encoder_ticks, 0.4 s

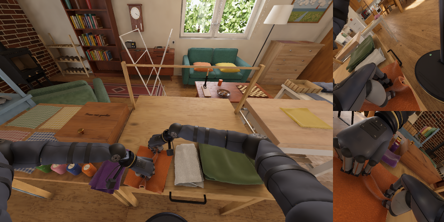R joints 63 21 -89 90 76 -44 -19, 467 64 825, 0 2 -100, 12 99 2, 4, tips 16 32 124, 21 49 125, 6 53 126, -13 47 121, -27 49 109. L joints 73 52 -111 121 85 -32 -36, 331 94 825, 0 -3 -100, 12 99 -3, 5, tips 15 -27 124, 21 -48 125, 3 -47 125, -13 -48 122, -27 -49 109. Torso joints 718. Base. Head 0 41. Camera 135 0 1437, 75 0 -66, 0 -100 0
2762,2292,1034,3071,2914,1547,1836,4,16,32,124,21,49,125,6,53,126,-13,47,121,-27,49,109,2874,2636,788,3420,3010,1678,1641,5,15,-27,124,21,-48,125,3,-47,125,-13,-48,122,-27,-49,109,718,0,0,2048,2048,2519

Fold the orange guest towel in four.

2795,2299,1035,3093,2938,1530,1845,0,19,67,107,18,27,114,5,41,120,-13,48,121,-27,50,109,2900,2635,805,3452,3004,1654,1691,0,20,-64,109,18,-28,115,5,-36,120,-13,-48,121,-27,-49,109,718,0,0,2048,2048,2519
